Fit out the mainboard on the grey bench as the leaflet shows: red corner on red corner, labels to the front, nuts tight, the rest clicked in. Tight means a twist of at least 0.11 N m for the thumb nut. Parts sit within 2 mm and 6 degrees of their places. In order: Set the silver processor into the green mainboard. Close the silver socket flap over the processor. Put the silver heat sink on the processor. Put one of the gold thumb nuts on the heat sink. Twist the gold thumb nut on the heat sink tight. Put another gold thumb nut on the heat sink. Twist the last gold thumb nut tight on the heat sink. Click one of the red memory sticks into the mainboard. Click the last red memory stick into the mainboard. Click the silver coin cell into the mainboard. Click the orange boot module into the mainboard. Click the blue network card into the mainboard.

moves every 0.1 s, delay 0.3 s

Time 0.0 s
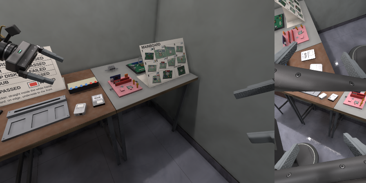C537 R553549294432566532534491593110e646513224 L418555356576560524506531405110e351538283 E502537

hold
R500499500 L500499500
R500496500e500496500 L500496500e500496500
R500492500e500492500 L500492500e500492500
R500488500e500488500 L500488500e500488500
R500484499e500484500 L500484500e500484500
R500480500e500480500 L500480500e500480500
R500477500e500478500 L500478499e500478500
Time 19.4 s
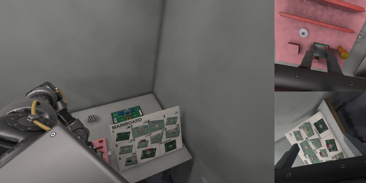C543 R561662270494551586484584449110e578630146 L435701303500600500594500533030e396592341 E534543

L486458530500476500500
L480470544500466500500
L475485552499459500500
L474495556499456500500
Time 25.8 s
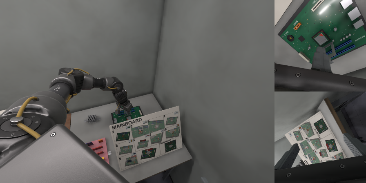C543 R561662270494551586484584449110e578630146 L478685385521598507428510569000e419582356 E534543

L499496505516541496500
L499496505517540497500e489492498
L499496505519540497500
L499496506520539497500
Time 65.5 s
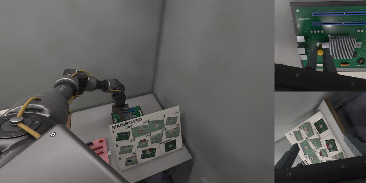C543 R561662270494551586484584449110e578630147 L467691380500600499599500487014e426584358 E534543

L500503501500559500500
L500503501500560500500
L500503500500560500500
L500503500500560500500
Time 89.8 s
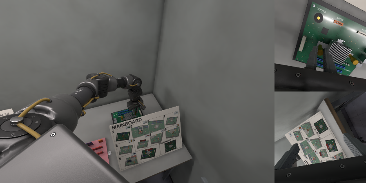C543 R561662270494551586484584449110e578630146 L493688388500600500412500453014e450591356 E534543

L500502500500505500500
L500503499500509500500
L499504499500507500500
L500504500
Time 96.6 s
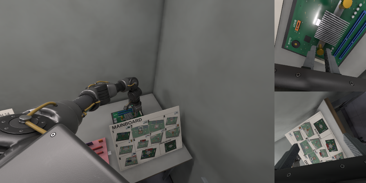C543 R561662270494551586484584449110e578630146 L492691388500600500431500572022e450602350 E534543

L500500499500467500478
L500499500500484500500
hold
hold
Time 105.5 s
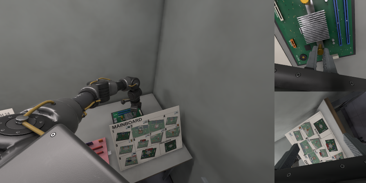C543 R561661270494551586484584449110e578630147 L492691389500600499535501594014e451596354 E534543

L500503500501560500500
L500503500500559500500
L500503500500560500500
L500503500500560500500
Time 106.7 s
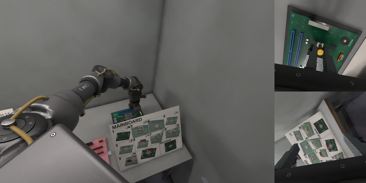C543 R561662270494551586484584449110e578630147 L492691389500600500520500402014e455582360 E534543

L500503500500555500500
L500503500500547500500
L500503500500533500500
L500503500500516500500
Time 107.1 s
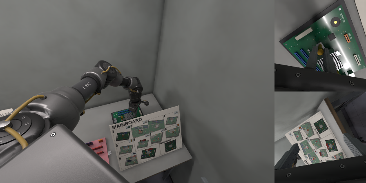C543 R561662270494551586484584449110e578630147 L492691389500600500439500421014e459577361 E534543

hold
hold
L500503500500500500510
L500503500500500500508
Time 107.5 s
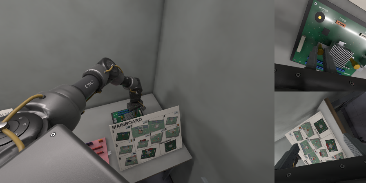C543 R561662270494551586484584449110e578630146 L492691389500600499413500450014e460575361 E534543

hold
L500501500
L500499500501497500500
L500499500501485500500
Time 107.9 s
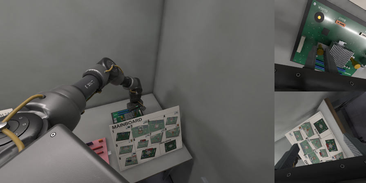C543 R561662270494551586484584449110e578630146 L492692388500600499413500450022e460576360 E534543

L500500500500469500500
L499500500500455500500
L500500500500446500500
L500500500500442500500
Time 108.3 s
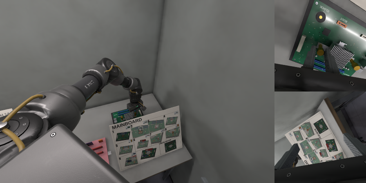C543 R561661270494551586484584449110e578630146 L492692389500600500421500438022e459577360 E534543

L500500499500442500500
L500500500500442500500
L500500500500441500500
L500500500500441500500
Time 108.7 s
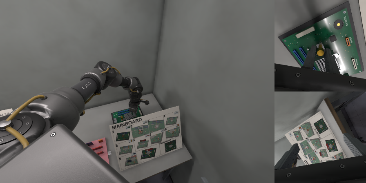C543 R561662270494551586484584449110e578630146 L492692388500600500488500401022e455581359 E534543

L500500500500442500500
L500500500500441500500
L499500500500441500500
L500500499500441500500
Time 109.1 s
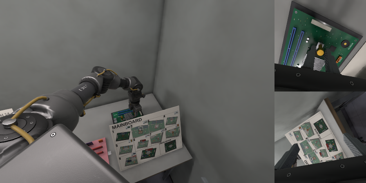C543 R561662270494551586484584449110e578630146 L492691388500600500567500426022e453586358 E534543

L500499500500441500500
L500499500500442500500
L500500500500441500500
L501500499500441500500
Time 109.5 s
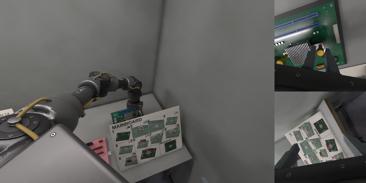C543 R561662270494551586484584449110e578630146 L492691388500600500600500502022e451591356 E534543

L501500500500442500500
L500500500499442500500
L500500500499441500500e500506496
L500500500500441500500
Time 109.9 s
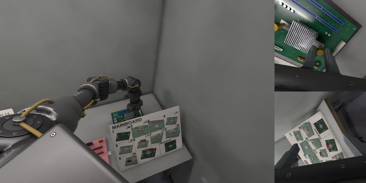C543 R561662270494551586484584449110e578630146 L492691388500600500564500577022e450596354 E534543

L500500500500441500500
L499500499500442500500
L500499500500442500500
L500500500500441500500
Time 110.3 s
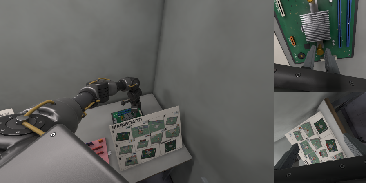C543 R561662270494551586484584449110e578630146 L492691388500600500483500599022e449599352 E534543

L500500500500442500500
L500500499499449500500
L500500500499460500478
L500500500500477500500
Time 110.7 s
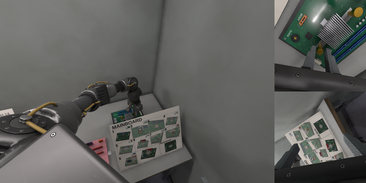C543 R561662270494551586484584449110e578630146 L492691388500600500415500552022e449603350 E534543

hold
L500500500500499500500
L500500500500502500500
L500501500500516500500
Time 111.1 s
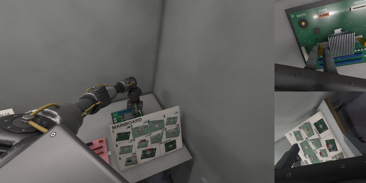C543 R561662270494551586484584449110e578630146 L492691388500600500400500507014e449604349 E534543

L500502500500531500500
L500502500500545500500
L500503500500555500500
L500503500500559500500
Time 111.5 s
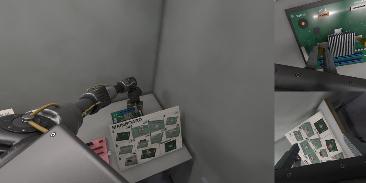C543 R561662270494551586484584449110e578630146 L492691388500600500402500522014e450603350 E534543

L500503500500560500500
L500503500500559500500e499489505
L500503500500559500500
L500503500500560500500
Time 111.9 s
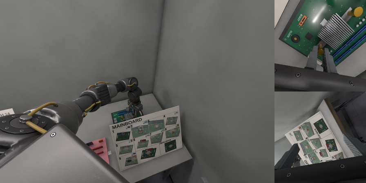C543 R561662270494551586484584449110e578630147 L492691389500600500446500584014e450600352 E534543

L500503500500560500500
L500503500501560500500
L500503500501559500500
L500502500500560500500
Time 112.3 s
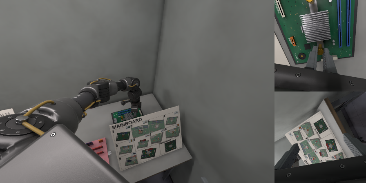C543 R561662270494551586484584449110e578630147 L492691389500600499528500596014e451596354 E534543

L500502500500560500500
L500502500500559500500
L500502500500559500500
L500502500500559500500
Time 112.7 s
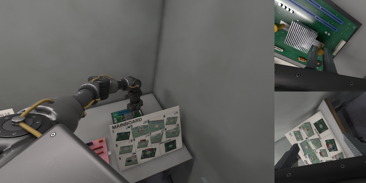C543 R561662270494551586484584449110e578630146 L492691389500600500591500541014e451592356 E534543

L500502500500560500500
L500502500500560500500
L500502500500560500500e506487504
L500502500500559500500
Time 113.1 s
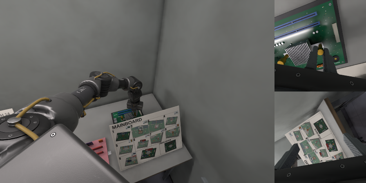C543 R561662270494551586484584449110e578630146 L492691389500600500591500458014e453588358 E534543

L500502500500559500500
L500502500500559500500
L500502500500559500500
L500502500500559500500
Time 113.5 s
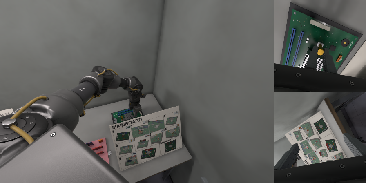C543 R561662270494551586484584449110e578630146 L492691389500600500526500404014e455582359 E534543

L500502500500558500500
L500502500500551500500
L500502500500540500500
L500502500500524500500
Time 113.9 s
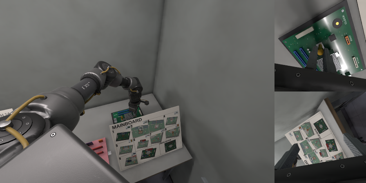C543 R561662270494551586484584449110e578630146 L492692389500600500444500417014e458578360 E534543

hold
hold
hold
L500502500500500500510
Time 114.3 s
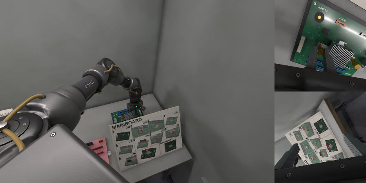C543 R561662270494551586484584449110e578630146 L492692389500600500412500453014e460575361 E534543

L500502500500500500508
hold
hold
hold
hold
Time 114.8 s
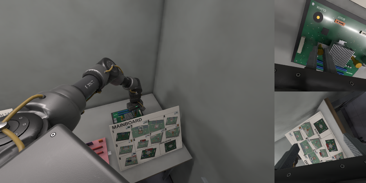C543 R561662270494551586484584449110e578630146 L492692388500600499411500454024e460576361 E534543

L501501501500491500500
L501501501500476500500
L500500500500461500500
L500500500501449500500
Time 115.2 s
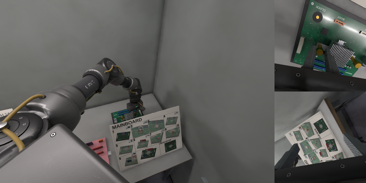C543 R561662270494551586484584449110e578630146 L492692388500600499414500450022e460576360 E534543

L500499500501443500500
L500500499500441500500
L500500500500441500500
L500500500500441500500
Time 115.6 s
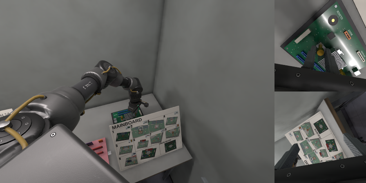C543 R561662270494551586484584449110e578630146 L492692388500600500465500406022e457580360 E534543

L500500500500440500500
L500500501500441500500
L500500500500442500500
L500499500500441500500
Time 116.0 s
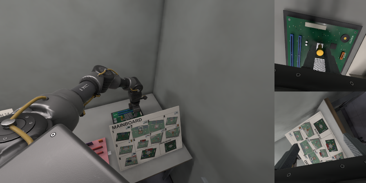C543 R561662270494551586484584449110e578630146 L492692388500600500549500413022e454585358 E534543

L500500500500440500500
L500500500500441500500
L500500499500442500500
L500499499500441500500e498506498
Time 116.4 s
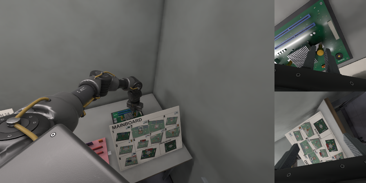C543 R561662270494551586484584449110e578630146 L492692388500600500598500480022e452590357 E534543

L500500500500441500500
L500500500499441500500
L500500500499440500500
L500500500500441500500
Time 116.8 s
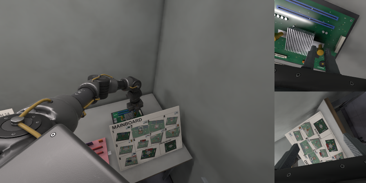C543 R561662270494551586484584449110e578630146 L492692388500600500580500560022e450593355 E534543

L500500500500441500500
L500500499500440500500
L500499500500440500500
L500500500500441500500
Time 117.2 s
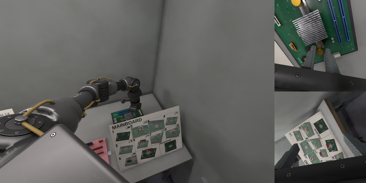C543 R561662270494551586484584449110e578630146 L492692388500600500506500600022e450597353 E534543

L500500500500441500500
L500500500499441500500
L500500500499446500500
L500500500500453500500
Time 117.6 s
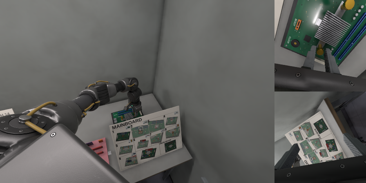C543 R561662270494551586484584449110e578630146 L492691388500600500428500569022e449602351 E534543

L500500500500468500493
L500499500500485500500
hold
L500500500500500500493
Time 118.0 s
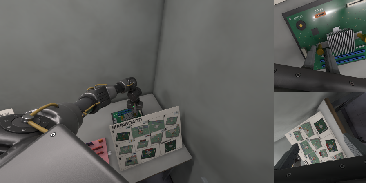C543 R561662270494551586484584449110e578630146 L492691388500600500400500510022e450604349 E534543

hold
L500500500500500500494
hold
hold
L500501500500509500500
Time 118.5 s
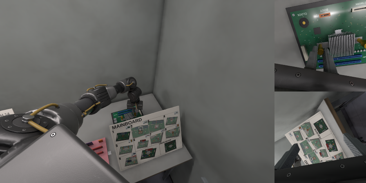C543 R561662270494551586484584449110e578630146 L492691388500600500400500506014e450604349 E534543

L500502500500524500500
L500503500500539500500
L500503500500550500500
L500503500500557500500
L500503500500560500500
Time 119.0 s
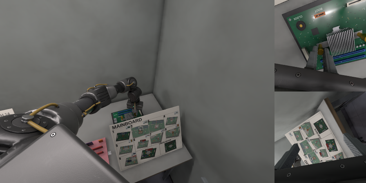C543 R561662270494551586484584449110e578630147 L492691389500600500407500536014e450603350 E534543

L499503500500560500500
L499503500501559500500e500489507
L499503500501559500500
L499503500500560500500
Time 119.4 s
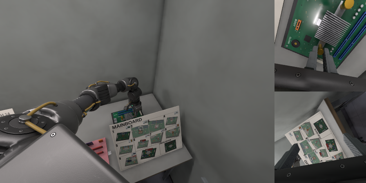C543 R561662270494551586484584449110e578630147 L492691389500600500465501594014e450600352 E534543

L500503500500560501500
L500503500500560501500
L500503500500560500500
L500502500500560500500
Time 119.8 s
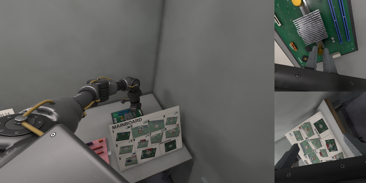C543 R561662270494551586484584449110e578630147 L492692389500600500547500588014e451595355 E534543

L500502500500560500500
L500502500500560500500
L500502501500560500500
L500502500500560500504
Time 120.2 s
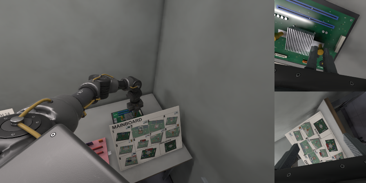C543 R561662270494551586484584449110e578630146 L492692388500600500598500522015e452591356 E534543

L500502500500560500500
L500501500500559499500
L500501500500560499500
L500501500500559500500
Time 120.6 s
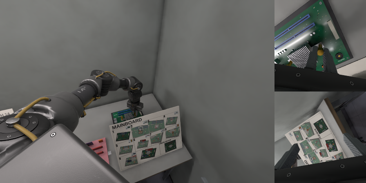C543 R561662270494551586484584449110e578630146 L492692388500600500580500440015e453587358 E534543

L500501500500560500500
L500500500500560500500
L500500500500560500500
L500500500500560500500
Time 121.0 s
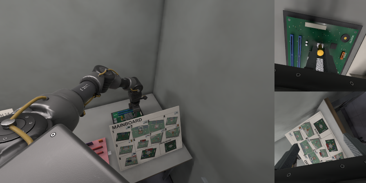C543 R561662270494551586484584449110e578630146 L492692388500600499507499400015e456582359 E534543

L500500500500554499500
L500500500500547499500
L500500500500533500500
L500500500500516500500
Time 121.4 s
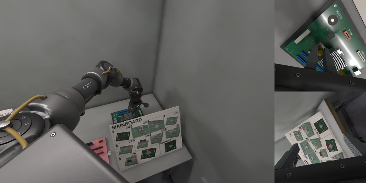C543 R561662270494551586484584449110e578630146 L492692388500600500430500429015e459578360 E534543

hold
hold
L500500500500500500511
hold
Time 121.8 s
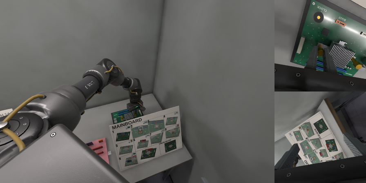C543 R561662270494551586484584449110e578630146 L492692388500600500412500452015e460576360 E534543

hold
hold
hold
hold
hold
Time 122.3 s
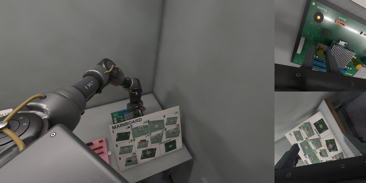C543 R561662270494551586484584449110e578630146 L492692388500600500412500452025e460576360 E534543

L497489499500499500500e496487504
L492479496500497500494
L475479488500490500500
L456486479500482500500e442488505
L445493475500477500500e431497500
L442498474500477500500e431503494
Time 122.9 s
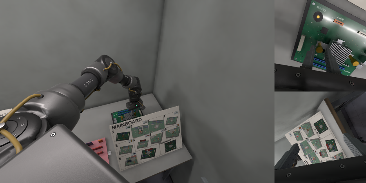C543 R561662270494551586484584449110e578630146 L490687387500600500414500450023e454569362 E534543

L442500473499476500500e433501489
L444500473499476500500e437500485
L444500473500476500500e439504480
L443500472500477500500
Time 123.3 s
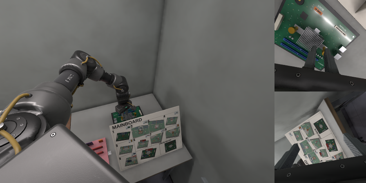C543 R561662270494551586484584449110e579630146 L467684377500600500434500425019e425569361 E534543

L442500472500476500500
L445500471499476500500
L453500462499474500500
L464500452500473500500
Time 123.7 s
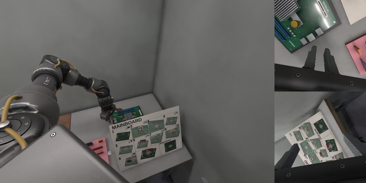C543 R561662270494551586484584449110e578630146 L443684365500600500464500407019e400569352 E534543

L480501443500474500500
L493502440500476500500
L500509443499478500500
L502516453499482500500
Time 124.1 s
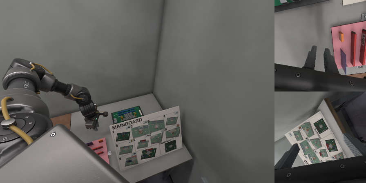C543 R561662270494551586484584449110e578630146 L425684348500600500501500400019e384567341 E534543

L502521470500489500500
L501521485500495500500
L500513495
hold
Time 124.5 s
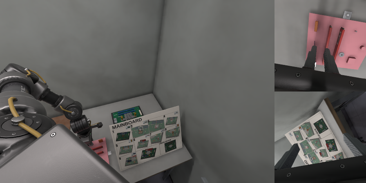C543 R561662270494551586484584449110e578630146 L425689326500600500530500405019e384573339 E534543

L501500500
hold
L501501500
L500506501
